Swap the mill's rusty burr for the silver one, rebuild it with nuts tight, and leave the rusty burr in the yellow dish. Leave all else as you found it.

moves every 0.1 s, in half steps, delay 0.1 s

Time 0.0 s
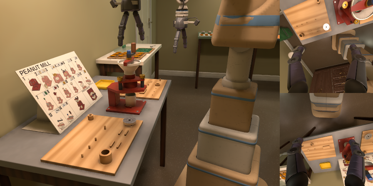C521 R553544522500600500450500414126t500426646i500574647e578454565 L495523450500600500550500586126t500575646i500426647e518440403

R504498500 L504496500
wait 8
Rt500501500i500499500 Lt500499500i500501500
R504492502t500512500i500488500 L504490502t500488500i500512500
R504484502 L504482504500496500500
R506474508500496502500t500511500i500489500 L508474508500488498500t500489500i500511500
R507466516500490504500t500507499i500490499e514468511 L510472512500480494500t500493499i500510499
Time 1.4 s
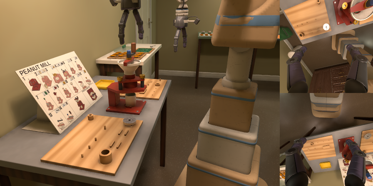C521 R553542522500600500451500413108t500437646i500562647e579452566 L496520450501600500547500588108t500563646i500438647e519439403

R509468526502482506500t500506500i500489500e521456517 L509476516498474494500t500494500i500511500
R513474533502478506500t500505500i500489500e521466523 L509484518498472494500t500495500i500511500
R515476535502478508500t500506500i500488500e521476531 L511490518498472492500t500494500i500512500
R513478537502476508500t500507500i500489496e523480535 L511492518500472492500t500493500i500512500e497492520
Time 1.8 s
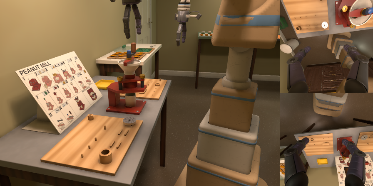C521 R555536529495600501464499407089t500444646i500550647e584445572 L497517454506600500528498596089t500556646i500450647e518437407

R513480535502476506500t500508500i500489492e523482535 L509492516500472492500t500492500i500512500e501488518
R513480535502476506500t500508500i500488486e523484535 L511492516500470492500t500492500i500512500e499492516
R513480535502476508500t500508498i500488487e525484535 L511492516500470494500t500492500i500512500
R515482535502476508500t500508495i500489491 L511492516500472494500t500492500i500512500
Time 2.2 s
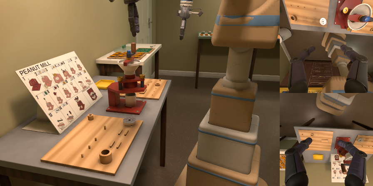C521 R557532536489599500482498402063t500454646i500534635e589441580 L499516457512599502506497600066t500546646i500464647e519435410

R515482537502478506500t500508491i500489496 L511492516500472492500t500492500i500512500
R513480537500478506500t500509488 L509494518500472492500t500490500i500505500
R513480535500476508500t500511488 L509494518500472494500t500488500i500505500
R515480535500476508500t500509492i500497500 L511492516500472494500t500488500i500503500
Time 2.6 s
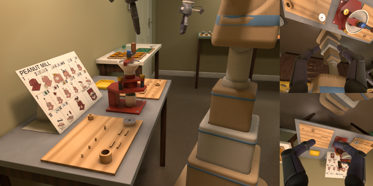C521 R559528544484599498499498400041t500466634i500524631e596438588 L500515461516599505485498599045t500535646i500473647e517436411

R515480535502476508500t500507496 L511492516502472492500t500498500
R513482537502478506500t500506499 L511492516502472492500t500489497i500520494
R513482537500478506500t500505500 L511492516502472494500t500495500i500501500
R513482537498476508500t500505500i500499499 L511492516502472494500t500484496i500519493
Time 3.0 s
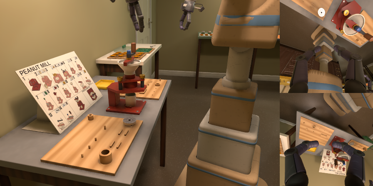C521 R561525551479598495517498401031t500475630i500522631e604438597 L502514465520597510464498593022t500524645i500485644e517438411

R513480537498476508500i500500499 L511492516502472494500t500500501i500491502
R513480535500478506500i500500499 L511494516504472494500
R513480535500476506500i500500501 L511494516504472494500
R513482535498476508500i500500501 L509492514504472494500
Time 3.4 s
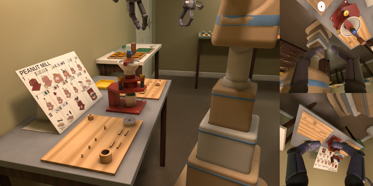C521 R563521559475596489534498406028t500478630i500522630e615439606 L504513469522596517445498584028t500523646i500479646e516440408

R513482537496476508500 L509492514504472494500i500498501
R513482537498478506500 L511492516506472494500
R513480535498478506500 L511494516506472494500
R513480535498476506500 L511494514504472494500
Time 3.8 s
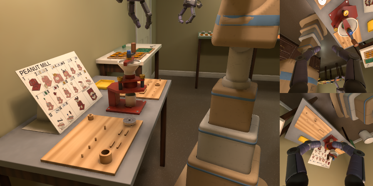C521 R565517566472594482550498413028t500478630i500522631e626443613 L506512472521594525429498570031t500524646i500476647e516443405

R513480535496476506500 L511492514504472496500
R513482537496476506500 L511492514506472496500e503508486
R511482536498476508500 L511492516506472494500e503506486
R511480532498478508500 L511494514506472494500
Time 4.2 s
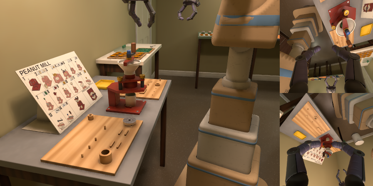C521 R567513574472592474565499424028t500478630i500522631e636446617 L508511476519593533416498553031t500524646i500476647e516445401

R511482530498480506500 L509494514506472494500
R509486528498482504500 L510494512504474496500
R507488522498486504500 L508494508504482496500
R506492512498490502500 L506496504502490498500
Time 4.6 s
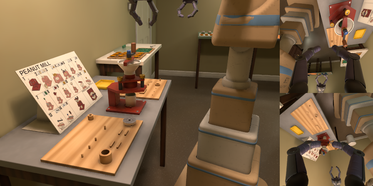C521 R569510580472591468575500433028t500478630i500522631e641448619 L509510479515591539407500537031t500524646i500476647e517447399

R504494504 L504496502502494498500
hold
hold
hold
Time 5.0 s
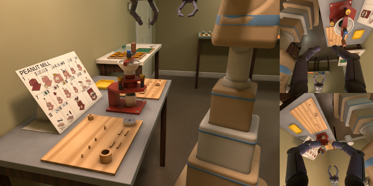C521 R569510581473590467576500435028t500478630i500522631e642448619 L509510479515591540406500535031t500524646i500476647e517447398

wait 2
R504496498 L504496498
hold
R504496498 L504496498
hold
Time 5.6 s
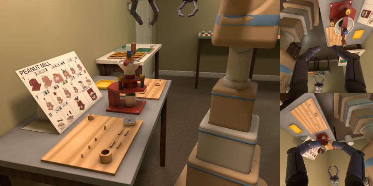C521 R569510581473591467576500435028t500478630i500522631e642448619 L509509479515591540406500535031t500524646i500476647e517447398

hold
Le496506506
R502508498e490528506 L502508500e486532507
R502524498e482562511 L502524498e478564511
R502542500e477584513 L502540498e475584513
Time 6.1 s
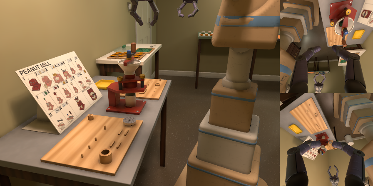C521 R569512581473591468576500435028t500478630i500522631e640455620 L509512479515591540406500535031t500524646i500476647e514454399

R502548500e478586511 L502548500e477586513
R502546498e480578509 L502546500e481576513
R504540498e482568505 L504540498e486566511
R502534498e486556503 L504534498e492552510
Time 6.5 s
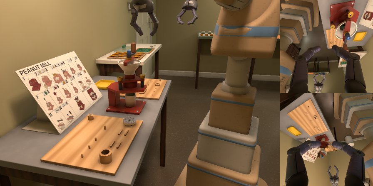C521 R569523581473590467576500435028t500478630i500522631e637471622 L509522479515590540406500535031t500524646i500476647e511471401

R502524498e490542500 L504524498e496538510
Re492520498
hold
hold
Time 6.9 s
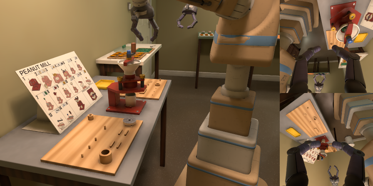C521 R569526581473590467576500435028t500478630i500522631e636477622 L510526479515590540406500535031t500524646i500476647e510476401

hold
hold
B501501501
B506504508
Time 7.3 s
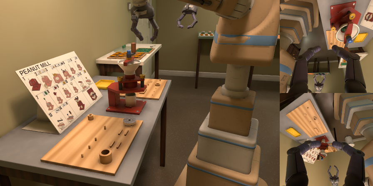C521 R569526581473591467576500435028t500478630i500522631e636477622 L510526479515591540406500535031t500524646i500476647e510476401

B515510519
L496500498 B524516530
B531521539
B535524545
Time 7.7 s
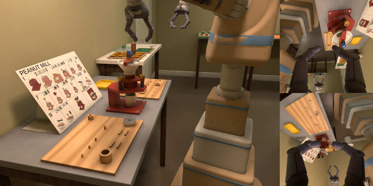C521 R550526576475590465581499442028t500478630i500522631e613477623 L499526470512591541404500527031t500524646i500476647e507476392

B538526549
B538526549
B535524545
B531521540
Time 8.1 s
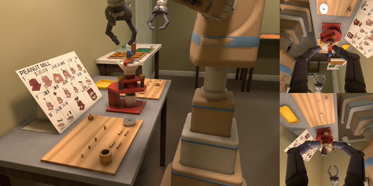C521 R519526564481591462589499454028t500478630i500522631e575477619 L484526451506591542401500513031t500524646i500476647e502476375

B525517531
B516510519
hold
R507498504499500502500
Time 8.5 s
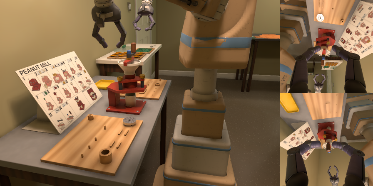C521 R506526556483591461591499459028t500478630i500522631e559477616 L477526442503590543400500507031t500524646i500476647e501476368

hold
hold
hold
R499498497
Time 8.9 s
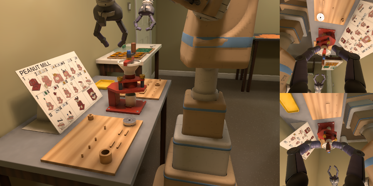C521 R506526557483590461591500459028t500478630i500522631e559477616 L478526443503591542400500507031t500524646i500476647e501476368

hold
hold
hold
hold
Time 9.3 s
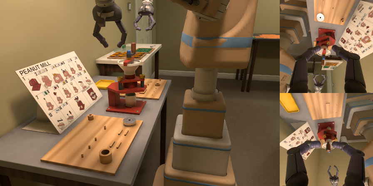C521 R507526557483590461591500459028t500478630i500522631e559477616 L478526443503591542400500507031t500524646i500476647e501476368

E497500
E479502
E449505
E417508
E398510
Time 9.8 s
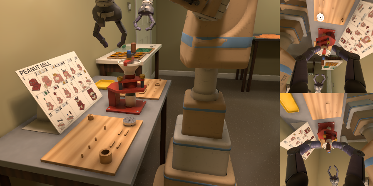C521 R507526557483590461591500459028t500478630i500522631e559477616 L478526443503591542400500507031t500524646i500476647e501476368

E398510
E419508
hold
hold
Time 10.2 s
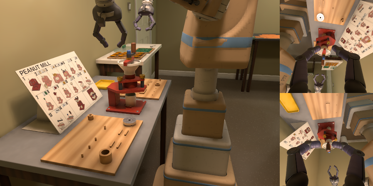C521 R507526557483590461591500459028t500478630i500522631e559477616 L478526443503591542400500507031t500524646i500476647e501476368

hold
hold
hold
hold
hold
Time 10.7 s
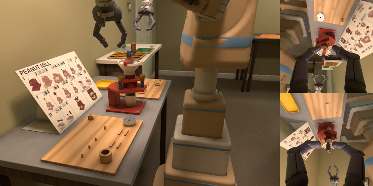C521 R507526557483590461591500459028t500478630i500522631e559477616 L478526443503591542400500507031t500524646i500476647e501476368

L502486501
L504476507e498480511
L509476529496498501500e492464525
L515482552492494500500e482452546
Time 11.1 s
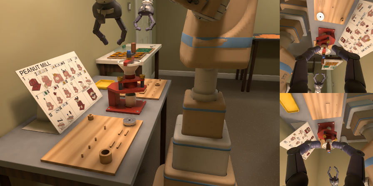C521 R507526557483590461591500459028t500478630i500522631e559477616 L478522445503591541400500506031t500524646i500476647e500472370

L519492578488492501500e476440570
L521504594485490499500e477432590
L523508601485488499500e475438609
L523506603486488501500e476456619
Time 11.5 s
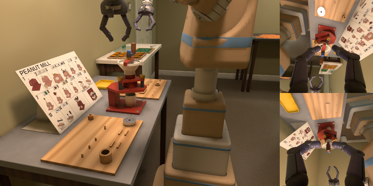C521 R507526557483590461591500459028t500478630i500522631e559477616 L482523464500595531400501499031t500524646i500476647e496459389

L525506603485488499500e486460627
L525508601485488499500e499464632
L522508598487490499500e507476630
L523512593487490499500
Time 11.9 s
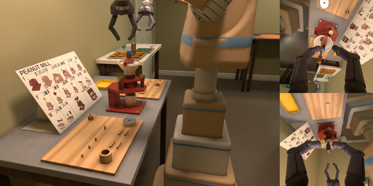C521 R507526557483590461591500459028t500478630i500522631e559477616 L487525485499598520400501491031t500524646i500476647e495451417

L519524578490492500500
L514538556492494500500
L507536527
L504526507500498502500
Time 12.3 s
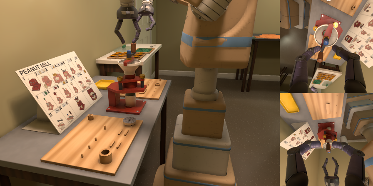C521 R507526557483590461591500459028t500478630i500522631e559477616 L489532499499599513401500486031t500524646i500476647e496454435

L503512497
hold
hold
L501498498
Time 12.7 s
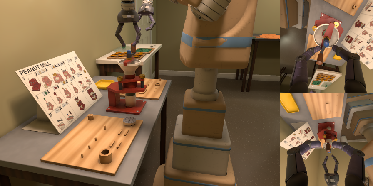C521 R507526557483590461591500459028t500478630i500522631e559477616 L489534499498599514401500486031t500524646i500476647e496454435

hold
hold
L501498494
L501498494
hold
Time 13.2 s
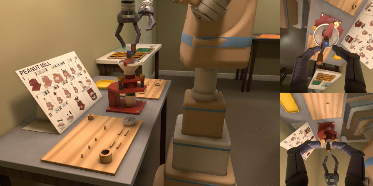C521 R507526557483590461591500459028t500478630i500522631e559477616 L489534498498599514401500486031t500524646i500476647e496455435

hold
L501506498
L502516500
L503526503
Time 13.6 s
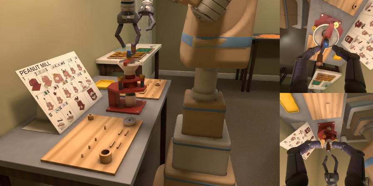C521 R507526557483590461591500459028t500478630i500522631e559477616 L489536499498599513401500486031t500524646i500476647e495456435

L501532504
L500530502
L502522501
hold
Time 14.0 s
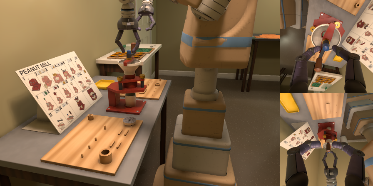C521 R507526557483590461591500459028t500478630i500522631e559477616 L489542500498599514401500486031t500524646i500476647e493460437

hold
L501498496
hold
L501498498t500496500i500505500
